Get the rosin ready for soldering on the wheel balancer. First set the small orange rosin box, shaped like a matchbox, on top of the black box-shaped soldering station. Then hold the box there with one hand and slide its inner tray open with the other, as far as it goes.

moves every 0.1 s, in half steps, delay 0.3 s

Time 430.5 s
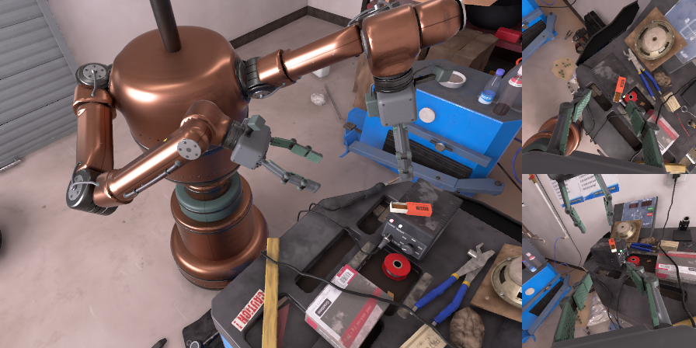C547 R525637384589542484482500402080e392654388 L570622379533594493481499402080e573591460

hold
hold
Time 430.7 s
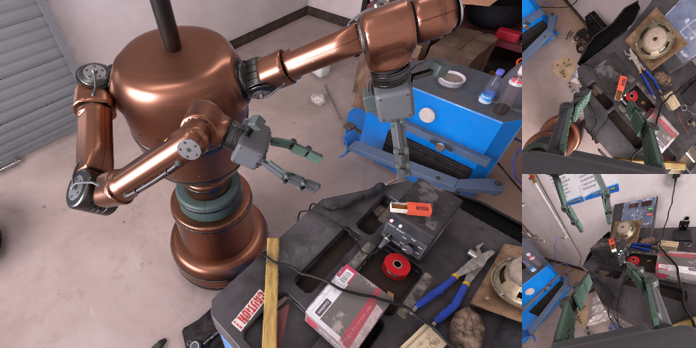C547 R525637384589542484482500402080e392654388 L569621380533594494481500402080e573590460

L500500500
hold
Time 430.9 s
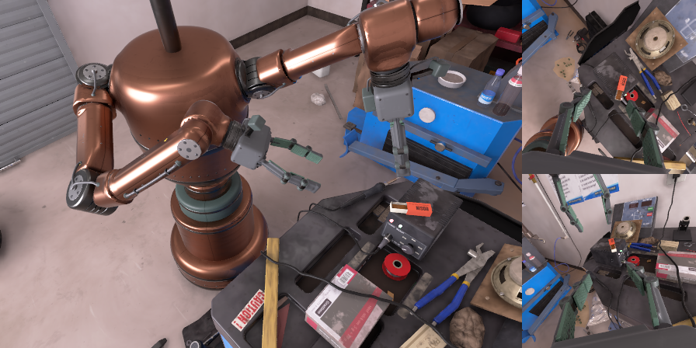C547 R525637384589542484482500402080e392654388 L569621380533594494481500402080e573590460

hold
hold
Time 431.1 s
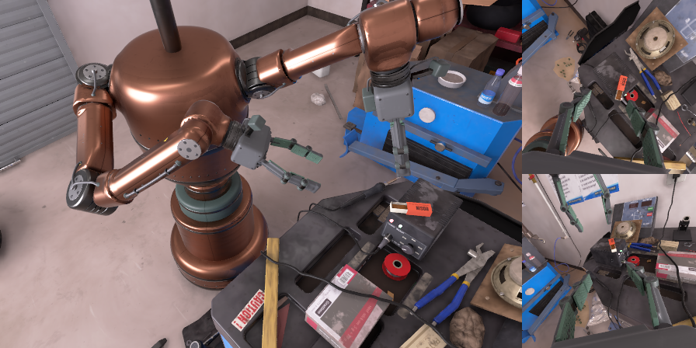C547 R525637384589542484482500402080e392654388 L569621380533594494481500402080e573590460

hold
hold
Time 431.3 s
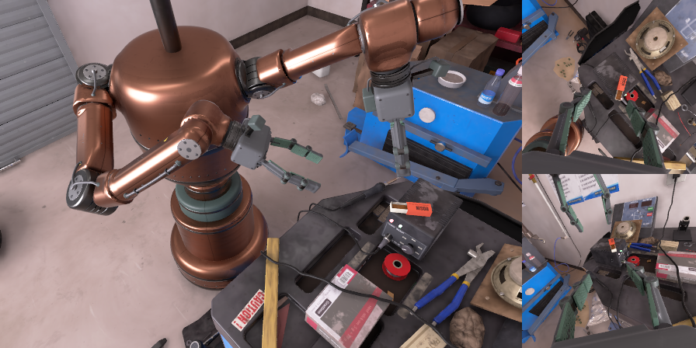C547 R525637384589542484482500402080e392654388 L569621380533594494481500402080e573590460

hold
hold
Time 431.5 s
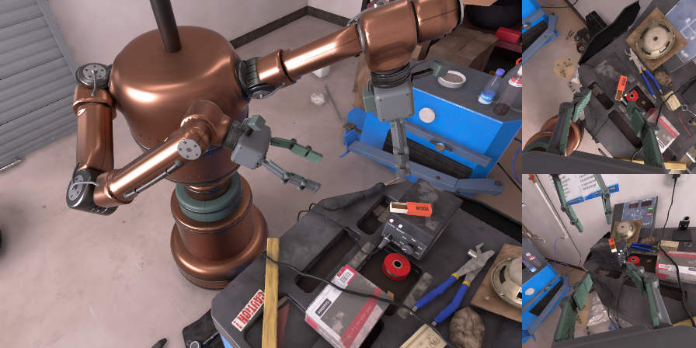C547 R525637384589542484482500402080e392654388 L569621380533594494481500402080e573590460

done
